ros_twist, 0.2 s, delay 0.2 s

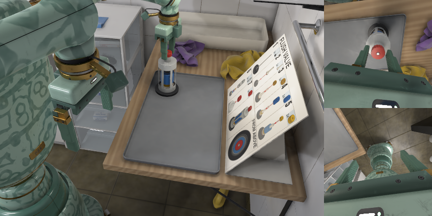R 409 -45 1123, 0 0 -100, 0 -100 0, 110. L 357 503 972, 0 0 -100, 13 99 0, 44. Base. Camera 683 -359 1503, -28 70 -65, 93 38 0

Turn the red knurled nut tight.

right_twist: {linear: {x: 0.000, y: 0.000, z: 0.000}, angular: {x: 0.00, y: 0.00, z: 0.00}}
right_gripper: {position: 0.110}
left_twist: {linear: {x: 0.000, y: 0.000, z: 0.004}, angular: {x: 0.00, y: 0.00, z: 1.93}}
left_gripper: {position: 0.044}
cmd_vel: {linear: {x: 0.000, y: 0.000}, angular: {z: 0.00}}
